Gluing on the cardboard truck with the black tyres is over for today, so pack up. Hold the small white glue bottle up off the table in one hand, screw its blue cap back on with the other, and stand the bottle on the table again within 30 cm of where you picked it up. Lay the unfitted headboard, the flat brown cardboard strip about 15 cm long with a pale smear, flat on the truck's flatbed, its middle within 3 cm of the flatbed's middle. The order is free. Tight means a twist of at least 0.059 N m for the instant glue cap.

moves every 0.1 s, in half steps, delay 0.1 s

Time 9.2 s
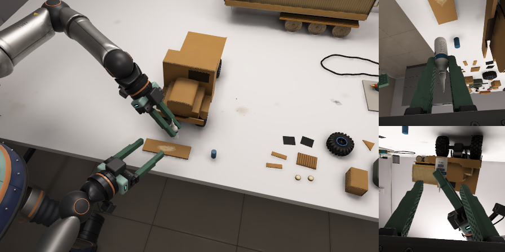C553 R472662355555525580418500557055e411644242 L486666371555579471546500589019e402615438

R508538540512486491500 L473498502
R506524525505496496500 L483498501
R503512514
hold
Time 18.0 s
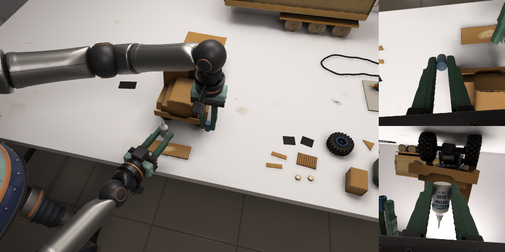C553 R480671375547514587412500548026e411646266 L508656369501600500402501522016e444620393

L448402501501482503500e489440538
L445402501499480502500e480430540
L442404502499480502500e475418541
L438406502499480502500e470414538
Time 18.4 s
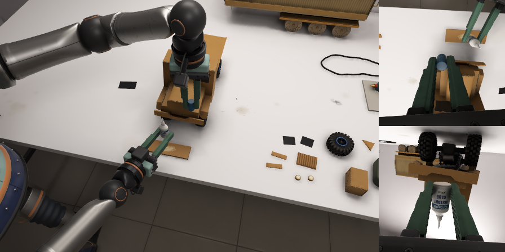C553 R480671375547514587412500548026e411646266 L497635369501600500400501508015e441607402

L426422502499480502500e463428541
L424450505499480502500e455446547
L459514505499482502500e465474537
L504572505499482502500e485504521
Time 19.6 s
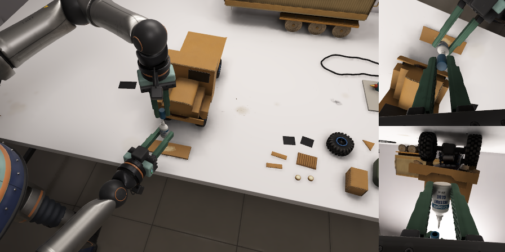C553 R480671375547514587412500548026e411646266 L479649372501600501402501479015e428599421

hold
hold
L500508504
L500516507
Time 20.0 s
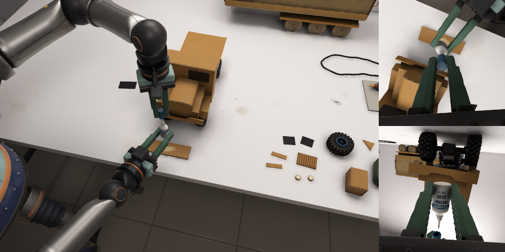C553 R480671375547514587412500548026e411646266 L478649372500600500402500479015e427600421

L500524507
L501526503
L500526500
L500522500
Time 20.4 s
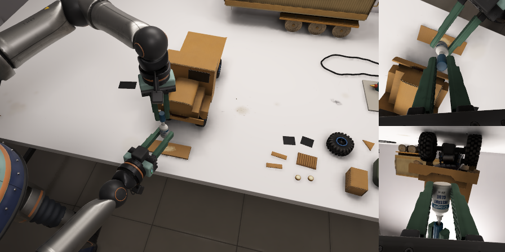C553 R480671375547514587412500548026e411646266 L478654373500600500402500479015e427601422

L500512500
hold
hold
L500502500
L500504500500504500500
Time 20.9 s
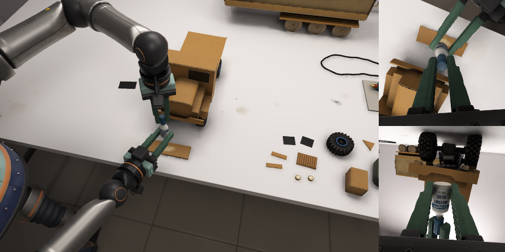C553 R480671375547514587412500548026e411646266 L478656373500600500402500479015e426602422

L500502500500524500500
L500502500501548498500
L500502500501576498500e501494498
L500502500501596498500
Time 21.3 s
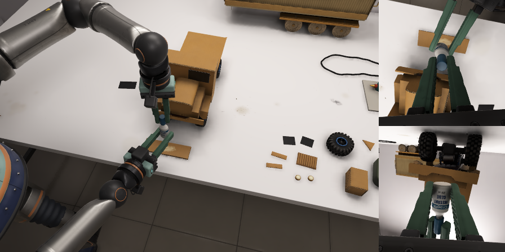C553 R480671375547514587412500548026e411646266 L478657373500600500400500504015e426603422

L500500500501606498500
L500502500500608500500
L500502500500608500500
L500502500501608498500e500500500
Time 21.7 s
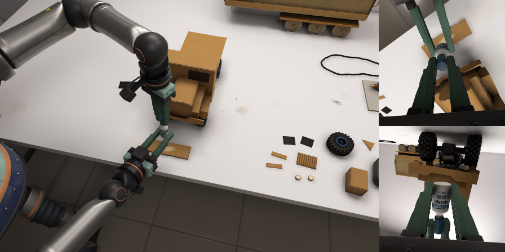C553 R480671375547514587412500548026e411646266 L479657373500600500432500573015e426603422

L499502502501608498500
L499502502500606500500
L499502502500608500500e501498498
L500502500501608498500
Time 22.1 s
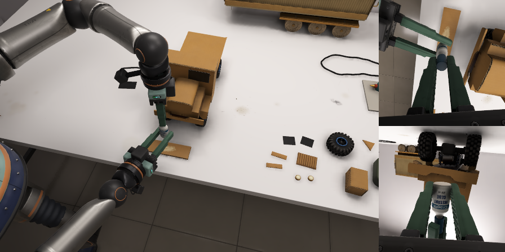C553 R480671375547514587412500548026e411646266 L479657373500600500506500600015e427603422

L500500500499606497500
L499502502500608500500
L501502503500608500500
L499502502501608498500e500498500
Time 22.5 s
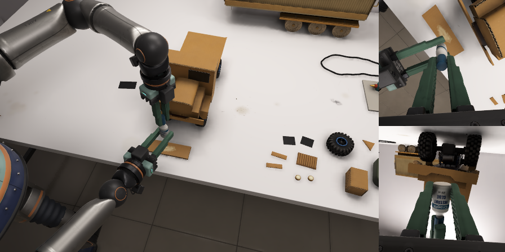C553 R480671375547515587412500548026e411646266 L478657373500600499576501565015e427604422

L499502502501606498500
L499502502501606498500
L501502503501608498500
L501502503501606498500e501496498
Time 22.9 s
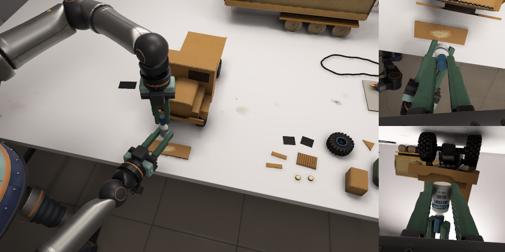C553 R480671375547515587412500548026e411645266 L478657373500600499600500491015e427604422

L501502503501606498500
L502502501501606498500
L501502503501592498500
L501502503501580498500
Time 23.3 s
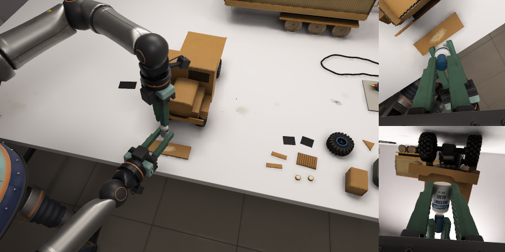C553 R480671375547515587412500548026e411645266 L478657373500600500565500424015e427604422

L501500503501562498500
L502502501500548500500
L502502501500536500500
L502500501501526498500e501494498
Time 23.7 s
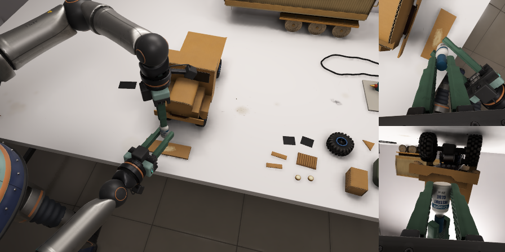C553 R480671375548515587412500548026e411646266 L478658373499600499527500404015e427605422

L501500503501514498500
hold
hold
hold
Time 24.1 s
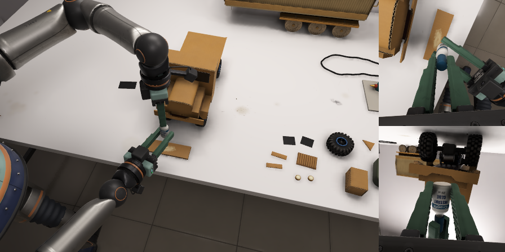C553 R480671375548515587412500548026e411646266 L478657373500600499518499402015e427604423

R498500499500500500524
hold
hold
hold
hold
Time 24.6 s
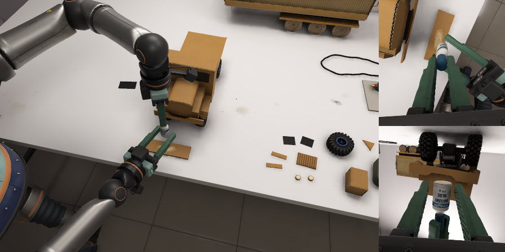C553 R480671375548514587412500548049e411646266 L478658374500600500518500402015e427604423

R500500500
R496498495
R492498486
R483496466 L507500497
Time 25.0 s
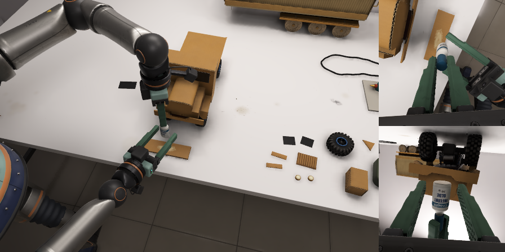C553 R479671374548514587412500548050e411646265 L478658373500600500518500402015e427604423

R472492446 L518502497
R462488428 L538506495500492500500
R454486418 L561510493500476500500
R454486418e466520406 L572512490500460500500
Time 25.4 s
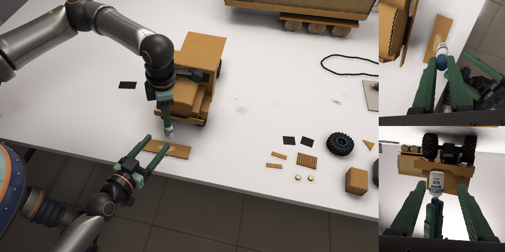C553 R474669363548515586413500549050e409650251 L483658373500600500521500402015e429604420

R457488424 L572510490501448498500
R465490439 L568510492501442498500
R477492458 L565512493501440498500
R488496478 L565516493500440500500
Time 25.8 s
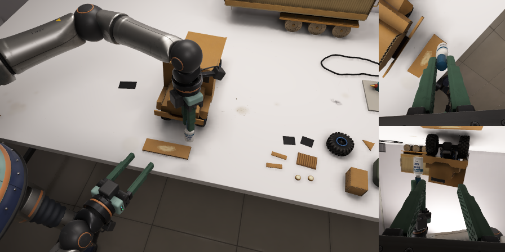C553 R465667347548515586413500549050e402653233 L498661371500600500553500416015e437605409

L565522493500440500500e531502434
L557540495501444498500
L544560497501454498500
L524570499501470498500
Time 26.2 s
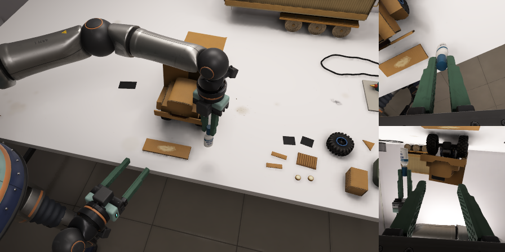C553 R463666344548515587412500548050e401653230 L511666370500600500584500446015e444606395

R500500500 L510560499501486498500
L502540501
L500526500
L500514500
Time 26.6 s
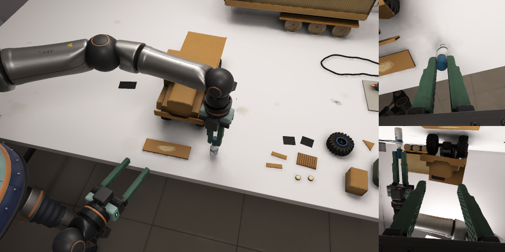C553 R463666344548515587412500548050e401653230 L514679369500600501591500459015e446613391

L500506500
hold
hold
L500502500500500500525
